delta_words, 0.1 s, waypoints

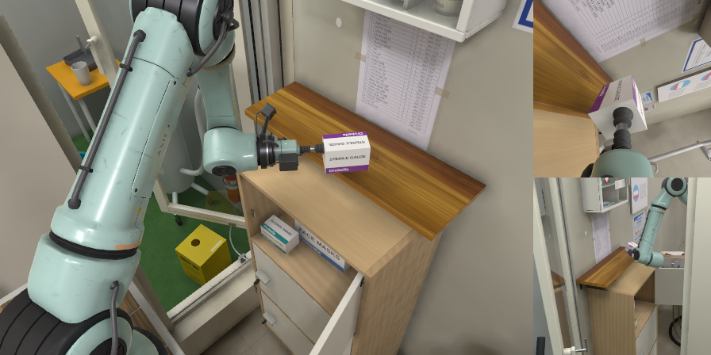R 70 552 613, 100 4 3, 5 -98 -17, 0. Camera 996, -6 71 70, 100 8 0

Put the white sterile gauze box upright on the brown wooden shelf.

R right 40 down 7 away 34 ccw 1
